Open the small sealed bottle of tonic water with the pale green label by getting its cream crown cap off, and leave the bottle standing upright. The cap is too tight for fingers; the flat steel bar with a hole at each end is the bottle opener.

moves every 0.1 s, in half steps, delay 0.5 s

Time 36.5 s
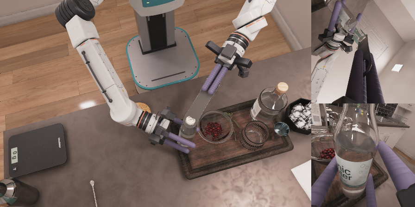C565 R515716314590520461498413451078e415669420 L523680342445526421564452440008e599661482

hold
hold
hold
hold
hold
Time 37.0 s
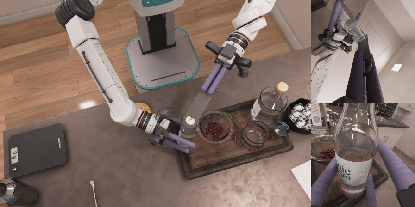C565 R515716313590520461498413451078e415669420 L523680342445526421564452440008e599661482

hold
hold
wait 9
R496508499524500484500 L503516503496502501500
L504518505495502504500
R496508499526500483500 L506520506495502504500
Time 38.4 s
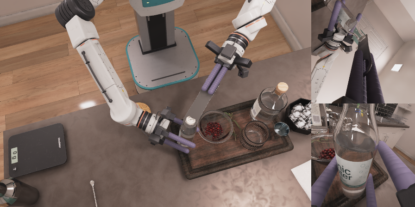C565 R515716313590520461498413451078e415669420 L523680342445526421564452440008e599661482

R496508499528500482500 L506520506495502504500
R496508499 L504520507495502504500
R496508499529500480500 L504518505
hold
hold
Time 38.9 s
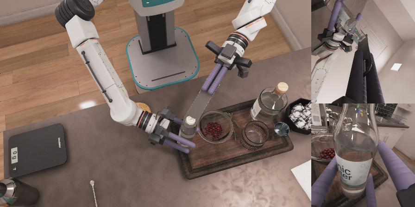C565 R515716314590520461499413452078e415669420 L524680342445524420565452441008e600662482

hold
hold
hold
hold
hold
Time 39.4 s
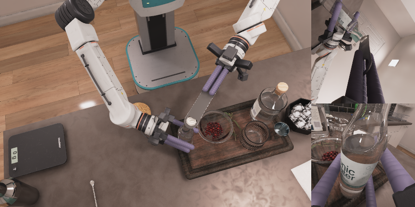C565 R515717313591518463493418443072e414671419 L524681342444519420566451443009e604667482

hold
hold
hold
hold
hold
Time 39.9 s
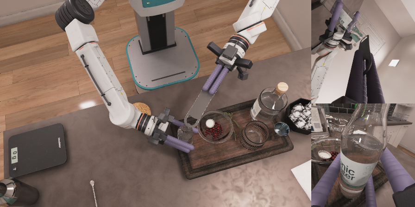C565 R515717313591517463492418443072e414671419 L524681343444519420566451443009e604666483

hold
hold
hold
hold
hold
